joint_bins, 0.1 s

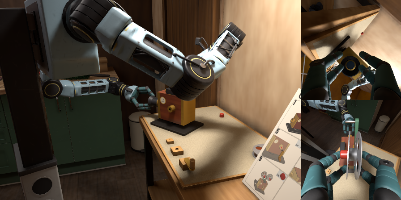R joints 45 30 -33 84 91 -97 24, 490 -98 239, -20 68 -70, 97 24 -4, 40, tips 19 -27 130, 19 29 131, -19 15 129, -19 -14 129. L joints -17 13 4 101 87 -60 136, 432 136 84, 50 -81 -29, 69 17 71, 37, tips 19 27 131, 19 -26 131, -19 -26 131, -19 27 131. Torso joints 827. Base. Camera -144 -836 456, 49 82 -31, 85 -52 -5

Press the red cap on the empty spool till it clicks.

128 128 128 128 128 128 128 59 128 128 128 128 128 128 128 128 128 128 128 128 128 128 128 128 128 128 128 83 128 128 128 128 128 128 128 128 128 128 128 128 128 128 128 128
